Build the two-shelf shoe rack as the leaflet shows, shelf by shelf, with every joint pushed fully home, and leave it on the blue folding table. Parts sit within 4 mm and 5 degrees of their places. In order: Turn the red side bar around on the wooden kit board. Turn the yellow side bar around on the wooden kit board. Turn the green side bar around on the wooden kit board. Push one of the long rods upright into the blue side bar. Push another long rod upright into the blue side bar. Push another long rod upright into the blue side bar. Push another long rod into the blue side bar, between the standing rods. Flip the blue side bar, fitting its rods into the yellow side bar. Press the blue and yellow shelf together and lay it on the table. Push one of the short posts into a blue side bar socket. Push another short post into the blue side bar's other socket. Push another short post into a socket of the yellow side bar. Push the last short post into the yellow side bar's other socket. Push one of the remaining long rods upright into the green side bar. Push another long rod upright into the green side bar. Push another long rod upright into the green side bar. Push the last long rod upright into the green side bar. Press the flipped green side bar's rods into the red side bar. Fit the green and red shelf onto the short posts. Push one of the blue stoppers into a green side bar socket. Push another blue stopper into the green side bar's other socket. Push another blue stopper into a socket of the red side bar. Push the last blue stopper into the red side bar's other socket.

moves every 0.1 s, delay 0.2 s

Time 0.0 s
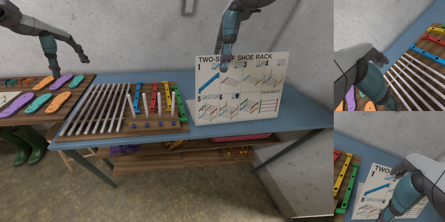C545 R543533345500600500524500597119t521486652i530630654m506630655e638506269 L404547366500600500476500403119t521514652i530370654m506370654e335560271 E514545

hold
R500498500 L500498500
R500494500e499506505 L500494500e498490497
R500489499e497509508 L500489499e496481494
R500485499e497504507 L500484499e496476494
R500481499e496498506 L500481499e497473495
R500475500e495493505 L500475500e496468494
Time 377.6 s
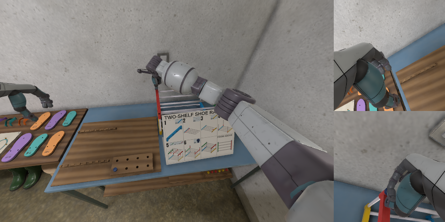C543 R482619441499600501514500599000t524550632i533562633m509557578e567575339 L356587346502600498513498401070t521487653i530397654m506397655e328542212 E493543

R488484468501490500500t500484501i496519501m500498511
R485492456501486500500t500484502i497518501m500500508e524504494
R483500451501484500500t500489501m499500507e524507493
R481500450501483501500m499500505e521508493
R480503449500483501500e518509493
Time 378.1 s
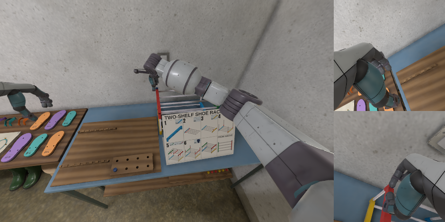C543 R476613426500600502497498600013t524535633i526581635m509555589e577576337 L356586346502600498513498401070t521487653i530397654m506397655e328541211 E493543

R481502449500483501500e516508494
R480501448500483500500e513507494
R481503448500483500500e510507495
R481506450500484501500e507508495
R481512451499486501500e505511494
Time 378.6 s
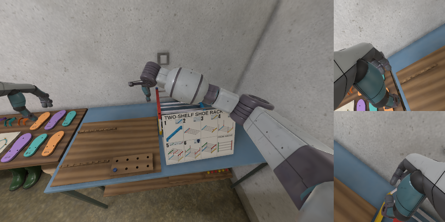C543 R466613398498600505466495594016t524533634i526584635m508554593e585580333 L356587346502600498513498401070t521487653i530397654m506397655e328541211 E493543

R481516452499488500500e502513494
R482520452500489500500e500515494
R482523452500489500500e499517494
R482521454500489501500e497516494
R482521453500489501500e495516494
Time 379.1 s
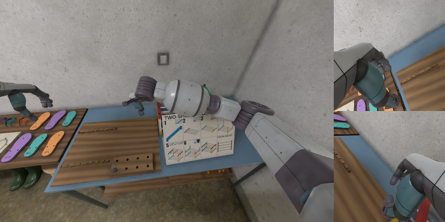C543 R456621372497600506445493583016t524533634i526584635m508554593e586587330 L356587346502600498513498401070t521487653i530397654m506397655e328542211 E493543

R483522453500490500500e494516494
R482523453500490500500e492517494
R481521454500490501500e490517494
R482522453500490500500e490517494
R483521453500489500500e488516494
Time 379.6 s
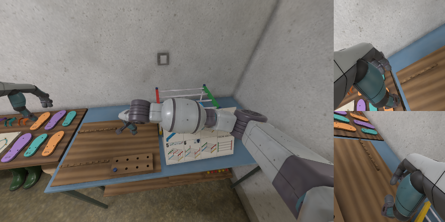C543 R446632346495600506430492571016t524533634i526584635m508554593e582596327 L356587346502600498513498401070t521487653i530397654m506397655e328542211 E493543

R482521454500489500500e487517493
R483522454500490501500e486518493
R483521455500490501500e485517493
R484522457500490500500e485517492
R487522467500493500500e488515491
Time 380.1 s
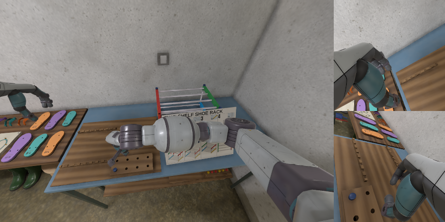C543 R436643321493600506417491556016t524533634i526584635m508554593e574605324 L356587346502600498513498401070t521487653i530397654m506397655e328542211 E493543

R492525477500495500500e494514491
R496526489e500513492
R499524496e502511492
R500518501e503507494
R500512500e503504496
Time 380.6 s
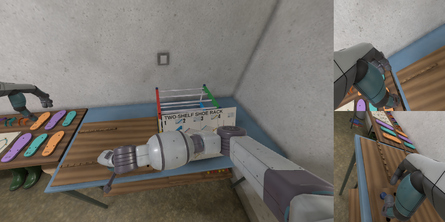C543 R431656308493600506412491547016t524533634i526584635m508554593e571612319 L356587346502600498513498401070t521487653i530397654m506397655e328541211 E493543

R500506499
hold
hold
hold
R500499503
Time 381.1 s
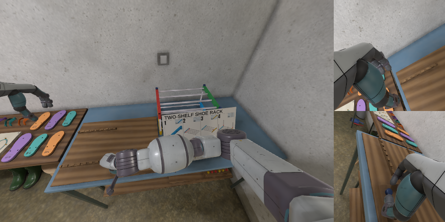C543 R431661308493600505412491547016t524533634i526584635m508554593e571613318 L356587346502600498513498401070t521487653i530397654m506397655e328542211 E493543

R500499504
R500503503
R501508501
R501509500
R500507500
hold
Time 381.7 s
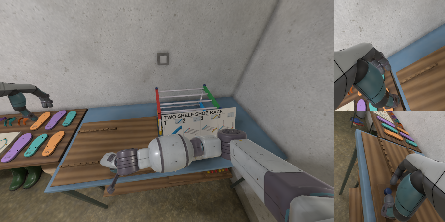C543 R431663309493600505412491547016t524533634i526584635m508554593e572614318 L356587346502600498513498401070t521487653i530397654m506397655e328542211 E493543

hold
hold
R500501500
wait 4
Rt500502500i500499500
R500502500t500505500i500495500
hold
R500501500i500495500
Ri500495500
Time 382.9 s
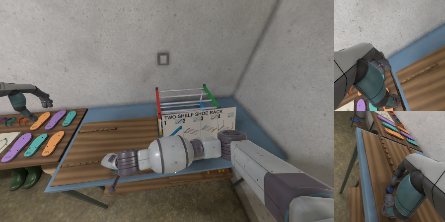C543 R431664309493600505412491547011t524536633i526580635m508554593e572615317 L356587346502600498513498401070t521487653i530397654m506397655e328542211 E493543

Ri500495500
Rt500501500i500495500
Rt500502500i500501500
Rt500504500
Rt500504500
Rt500499500i500499500
Rt500500499i500496499m500500499
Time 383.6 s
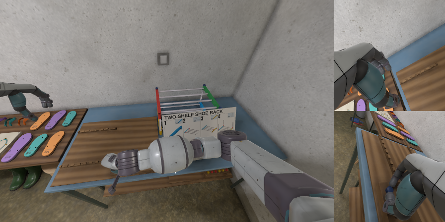C543 R431664309493600505412491547005t524541633i526578636m508554593e572615317 L356587346502600498513498401070t521487653i530397654m506397655e328542211 E493543

Rt501502499i501494498m501499496
R500501500
R500501500t501504499m500500496
R500502500m500500496
Rm500500496
R500501500m500500496
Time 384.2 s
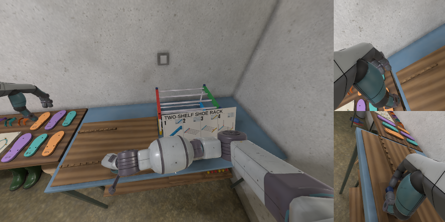C543 R431664309493600505412491547004t524541632i527575635m509554588e572615317 L356587346502600498513498401070t521487653i530397654m506397655e328542211 E493543

hold
Rm500500496
hold
Rm500500496
hold
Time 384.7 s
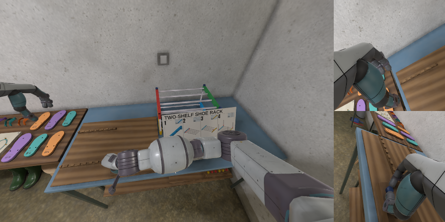C543 R431664309493600505412491547003t524541633i527575635m509554582e572615317 L356587346502600498513498401070t521487653i530397654m506397655e328542211 E493543

Rm500501498
R500499500
R500497500
R500491500
R500484501
R503475505500499501500
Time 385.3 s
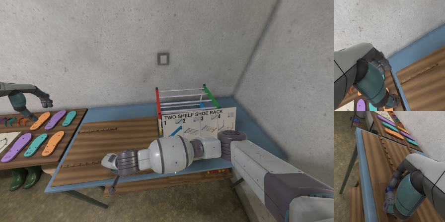C543 R431663309493600505412491547004t524541633i527575635m509555579e572614318 L356587346502600498513498401070t521487653i530397654m506397655e328542211 E493543

R508470511500497500500e509479514
R516467521500495500500e519469518
R522468530500494500500e528464517
R526470535499493500500e534462514
R528471537499492500500e535460512
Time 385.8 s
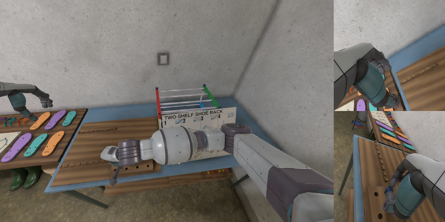C543 R436648316492600506410490542004t524541633i527575635m509555579e580602324 L356587346502600498513498401070t521487653i530397654m506397655e328541211 E493543

R528472537499492500500e535460509
R528471537499492500500e533460506
R528471538499492500500e531461504
R528472538500492500500e528464502
R528472537500492500500e525467501
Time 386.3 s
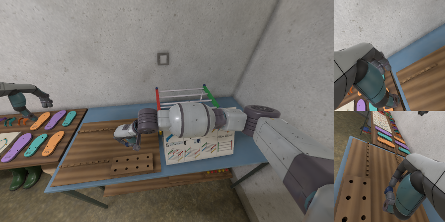C543 R451633335491600504405490529004t524541633i527575635m509555579e597581329 L356587347502600498513498401070t521487653i530397654m506397655e328542211 E493543

R527471538499492500500e523470499
R527472537499492500500e519474498
R528472537499492500500
R530475536499492500500
R531477534500492500500
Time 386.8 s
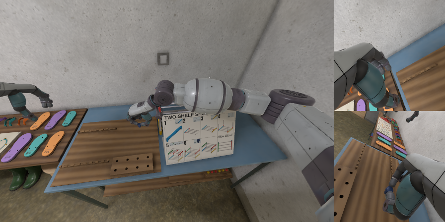C543 R466617355490599502401490514004t524541633i527575635m509555579e609566328 L356587346502600498513498401070t521487653i530397654m506397655e328542211 E493543

R536485529500492500500
R538494523499492500500
R532505517499494500500e514502491
R522511511500496500500
R511513505
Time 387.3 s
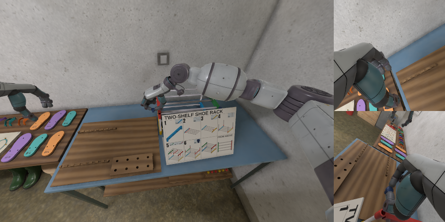C543 R484609371489599500401489499004t524541633i527575635m509555579e617564323 L356587346502600498513498401070t521487653i530397654m506397655e328541211 E493543

R502510501
R499505500
hold
hold
R501502502
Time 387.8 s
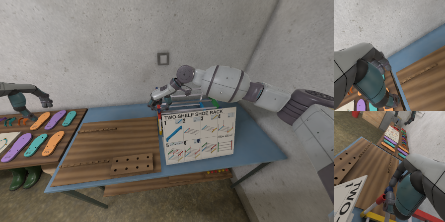C543 R489614373489599499401489497004t524541633i527575635m509555579e619566322 L356587346502600498513498401070t521487653i530397654m506397655e328541211 E493543

R501504504
R501506503
R500506502
R500506501
R500506500
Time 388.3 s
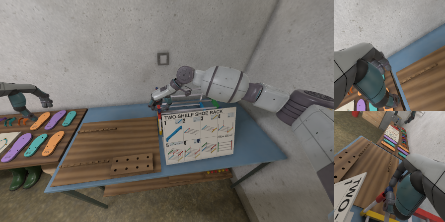C543 R489615374489599499401489497004t524541633i527575635m509555579e618567322 L356587346502600498513498401070t521487653i530397654m506397655e328542211 E493543

R500506500
R500505500
R500504500
R500503500
hold
